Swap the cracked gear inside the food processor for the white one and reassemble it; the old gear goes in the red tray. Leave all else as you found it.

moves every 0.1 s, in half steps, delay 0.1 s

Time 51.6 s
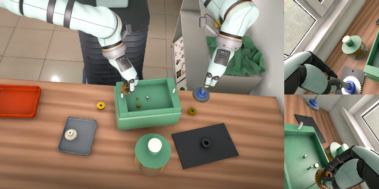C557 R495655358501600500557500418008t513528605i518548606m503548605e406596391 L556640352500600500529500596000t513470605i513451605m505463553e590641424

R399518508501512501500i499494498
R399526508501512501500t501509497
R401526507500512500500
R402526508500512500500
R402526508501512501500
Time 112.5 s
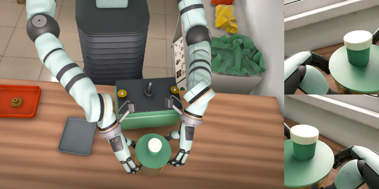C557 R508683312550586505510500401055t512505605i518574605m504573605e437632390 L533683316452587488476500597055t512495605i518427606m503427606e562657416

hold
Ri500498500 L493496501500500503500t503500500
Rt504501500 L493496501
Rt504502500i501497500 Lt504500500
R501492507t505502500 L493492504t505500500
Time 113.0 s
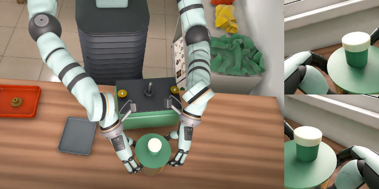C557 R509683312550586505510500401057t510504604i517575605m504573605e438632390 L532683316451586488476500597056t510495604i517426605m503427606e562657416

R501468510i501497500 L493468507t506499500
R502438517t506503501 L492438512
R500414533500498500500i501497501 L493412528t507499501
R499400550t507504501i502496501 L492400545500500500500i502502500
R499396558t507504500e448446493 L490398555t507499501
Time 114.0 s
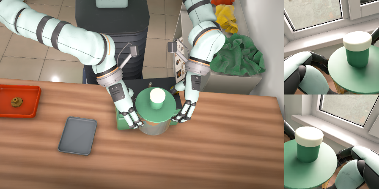C557 R507642334550586506512500401052t508508604i517575605m504568605e414605388 L530642338452587487474500597056t512496604i518427605m503427606e573651417

R496442593500496500500t504504500i501494500m500502500 L487442593
R495470599t505502500i501495500 L487468598501498501500t507497501
R496492582t505501500i501496500m500502500 L489494583
R499508558503498500500 L492510556i500501500
R501510531t505501500i501497500m500501500 L493510528t507496500
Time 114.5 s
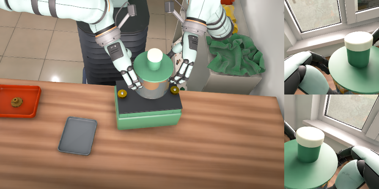C557 R505636355550587506513499401055t508506604i517576605m504571605e407599391 L528636360452586486473500596056t512496605i518427605m503427606e583650423

Rt505500501 Lt503496500i500503500m500502499
R500498506500498500500m500501500 Lt501491500i500507500m500503499
Lt501486500i500510500m500505499
R501500507i501498500 L496500504t502490500i500508500m500503500
R503518506t504504500i501496500 L497518503t503492500i500507500m500502500e487524506
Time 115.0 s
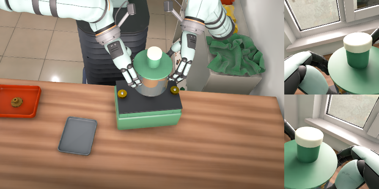C557 R505637356550587507514500401056t509505604i517575605m504571605e406599391 L528637360451586487473500596049t509492605i517429605m503431605e584651424

R503540503t504508500i501493500m500498500 L499538501t504496500i500505500e484542515
R504550502t504512500i501491501m500497500 L499548501t504498500i501504500m500499500e485544522
R503548503t504508500i501493501m500498500 L496548501t504499500i501503500e488540522
R501530504t504505500i501495500 L497530503t504499500e491528517
R503514506t504503500i501495500m500501500 L497514506t504499500i501502500m500499500
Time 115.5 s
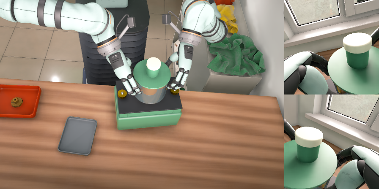C557 R505648356549587507514500401053t509507604i517575605m504569605e407606389 L529648360451586487473499596051t509493604i517429605m503431605e581661429

R501504504t504502500i501496500m500502500 L496504504t504499500
R497502503t504501500i501497500 L491502502t504500500
R497502503 L493502501
R501504504t504501501i501498501 L496504501
R503510503 L497510503
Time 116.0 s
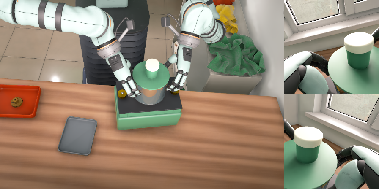C557 R505650356550587507514500401056t509504604i517575605m504571605e407606389 L528650360451586487473500596053t509495604i517429605m503430605e580662430

R501512501 L497512503
R501510501t504503500i500497500 L497510503m500499500
R501508504t504508500i500494500m500499500 L497508503
Rt505513500i500491500m500497500 L496504504i500501500
R500500506t504514500i500490500
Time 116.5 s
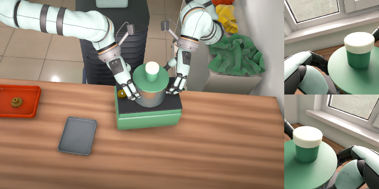C557 R505653356549587507514500401054t509506604i517575605m504570605e407608389 L529653360451586487473499596053t509495604i517428605m503430605e580664432

Rt504510500i500491500m500497500
Rt504507500i501492500m500499500
R500498503t504505500i501493500m500501500 L497498503
R493496501t504502500i501496500m500503500 L504496504t503501501i501500501m500498501
R483494499t504497500i501500500m500507500 L514494506t503503501i501497501m500494501
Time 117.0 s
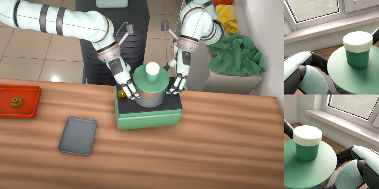C557 R505653356549587507514500401051t510508604i518574605m504569605e406608389 L529653360451586487473499596054t510495604i517427605m503429605e581664432

R475492499t502492500i500504500m500509500 L521492508t502505500i501494500m500493500
R470490500t501497500i500501500m500502500 L525488512t501502500i500497500m500496500
R461482508t500494500i500504500m500505500 L530480524t501506500i500494500m500493500
R451470520t500491500i500509500m500509500 L535470538t500510499i500490499m500489500
R436458531t500486499i500514499m500514500 L544458554499500499500t500511499i500489499m500488500e544478528
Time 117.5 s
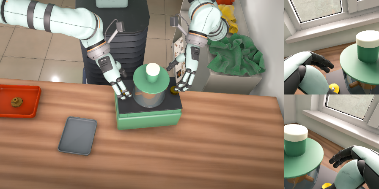C557 R495649357550586507514500401067t513500604i518579606m504579605e397606392 L537649365451586487473500596072t513503604i518418606m503418606e588661436

R425452536 L549452563t500508499e549472533
R435458532 L541458554e545472532
R454470523 L529470541e533476524
R475484512 L516484521e516486512
Le503494500
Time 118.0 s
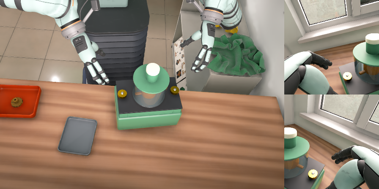C557 R481641364550586507514500401081t513489603i518589604m504589605e383600401 L546640378452586486473501596081t513510603i518413605m503410606e598656444

hold
hold
hold
hold
hold
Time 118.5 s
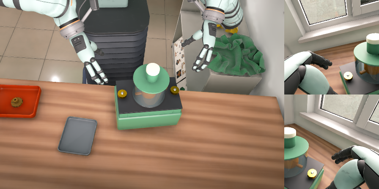C557 R481641363550587507514500401081t513489603i518589604m504589605e383600401 L547640377452587486473500596081t513510603i518413605m503410606e598655444

hold
hold
hold
hold
hold
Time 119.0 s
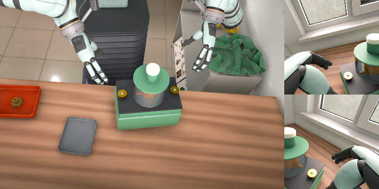C557 R481641363550587507514500401081t513489603i518589604m504589605e383600401 L547640377452587486473500596081t513510603i518413605m503410606e598655444

hold
hold
hold
hold
hold
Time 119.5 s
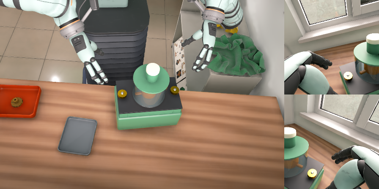C557 R481641363550587507514500401081t513489603i518589604m504589605e383600401 L547640377452587486473500596081t513510603i518413605m503410606e598655444

done
